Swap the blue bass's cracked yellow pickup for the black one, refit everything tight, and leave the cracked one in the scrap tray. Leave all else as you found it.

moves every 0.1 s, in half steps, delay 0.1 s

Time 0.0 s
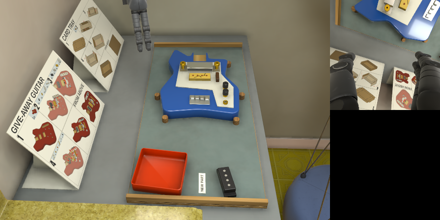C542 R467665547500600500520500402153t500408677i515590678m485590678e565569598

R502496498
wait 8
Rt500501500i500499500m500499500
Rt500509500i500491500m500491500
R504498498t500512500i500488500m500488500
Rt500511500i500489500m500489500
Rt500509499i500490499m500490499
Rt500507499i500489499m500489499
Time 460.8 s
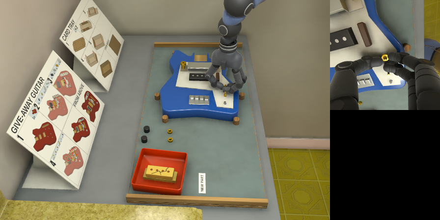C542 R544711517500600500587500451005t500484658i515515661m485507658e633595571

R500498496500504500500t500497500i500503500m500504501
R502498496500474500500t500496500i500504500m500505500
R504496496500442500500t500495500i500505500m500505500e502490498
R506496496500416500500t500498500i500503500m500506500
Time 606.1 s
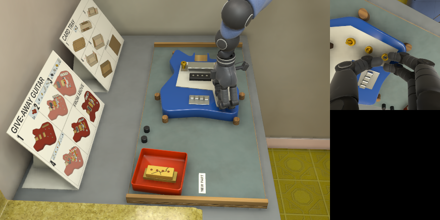C542 R540712497500600500526500404006t500483659i515516661m485507658e619592563

R502498494500438500500t500494500i500506500m500508501
R504498494500414500500t500497499i500502499m500509501e500492496
R506496494500406502500t500499499m500508501
R506496494500404502500t500501500m500505501e504486496
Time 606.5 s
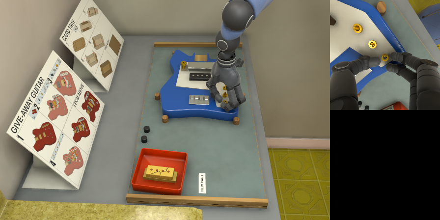C542 R540712496500600500575500434017t500478658i515520660m485516659e619590562

R506498494500406500500t500501500m500503501
R506498494500406500500e504486496
R508498496498406500500
R508496498498404500500
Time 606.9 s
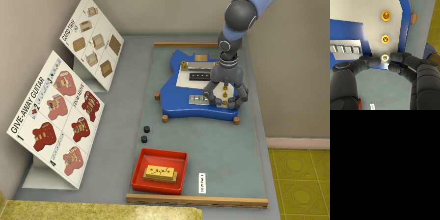C542 R542712496500600500600500508018t500479658i515520660m485519660e619586560

R506496500500404500500e508488500
R506496502500404502500
R506496500500416500500t500505500i500495500m500495500e506488498
R504498500500444500500
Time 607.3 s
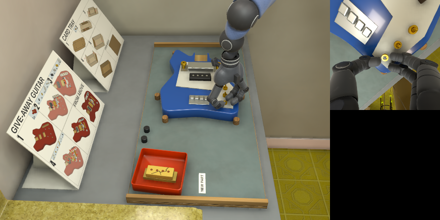C542 R543711496500600500574500567014t500481658i515518660m485517660e621583559

R502498498500472500500t500505500i500495500m500495500
R502498498500490500500t500499500i500495500m500495500
Ri500499500m500495500
Rm500495500
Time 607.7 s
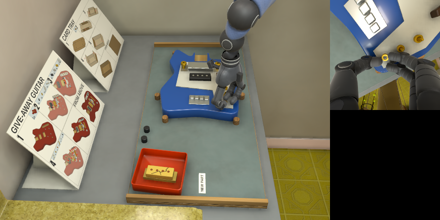C542 R543712497500600500568500573009t500482659i515515661m485512660e621583559

Ri500501500m500495500
R500498496500504500500t500502499i500498499m500500499
R500498496500512500500t500504498i500496498m500500498
R500498496500528500500t500507497i500493497m500498498
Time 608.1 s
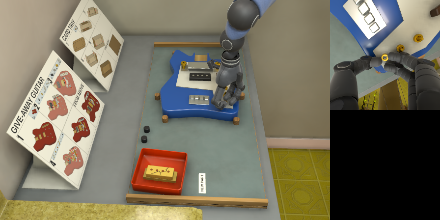C542 R543712496500600500571500570007t500483658i515515660m485509659e621583559

R498498496500558500500e498510504
R496498494500584500500
R496498496502594500500
R496498496502594500500e494518506
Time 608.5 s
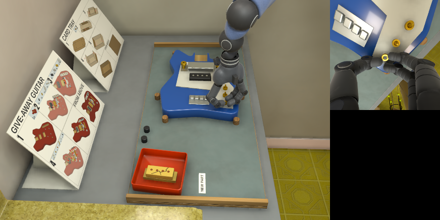C542 R542712496500600500597500522006t500483658i515515661m485506658e620586560

R496498498502596500500
R496498498500596500500e496518506
R496498500500596500500
R496498500500598500500
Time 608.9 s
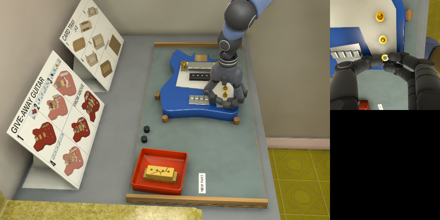C542 R541712496500600500588500452005t500483658i515515661m485506658e619588561

R496498500500600500500e498522508
R498498502502600498500
R498498500502584498500t500503498i500496498e498514506
R500498500500556500500t500501500i500499500
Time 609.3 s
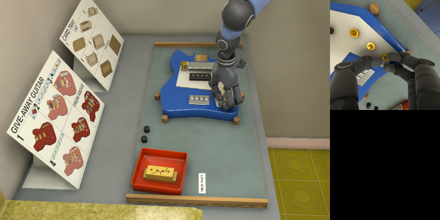C542 R540712497501600500535500406006t500483658i515515661m485506658e618592562

R500498498500526502500t500499500i500501500m500502500
R502498496500496500500t500497500i500503500m500503500
R502498494500464500500t500495500i500505500m500505500
R502498494500432500500m500507501e500490496
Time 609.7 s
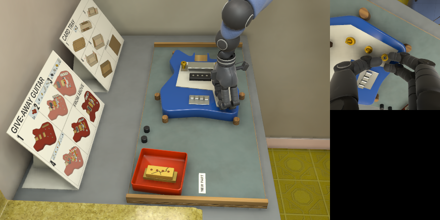C542 R540712497500600500536500407011t500480659i515518661m485509658e618592563

R504496494500412500500t500499500i500502500m500509502
R504496494500406502500e502486494
R506496494500406502500i500499499m500505501
R508496494500404500500
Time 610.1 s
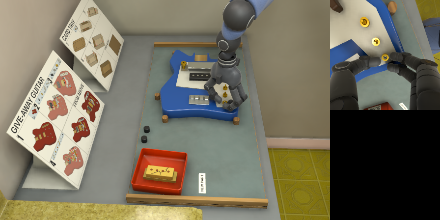C542 R541712496500600501591500459017t500479659i515519661m485518660e619589561

R508498496498404500500e504488496
R506498498498404500500e506486496
R506496498500404500500
R508496498500406502500e508490498
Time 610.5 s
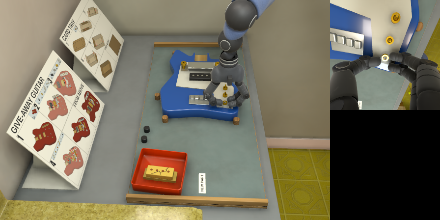C542 R542712496500600500596500529017t500479659i515519660m485518660e619585560

R506496500498406502500e510488499
R506496500498418500500t500506500i500495500m500495500
R504498500500450500500
R502498500500478500500i500495500
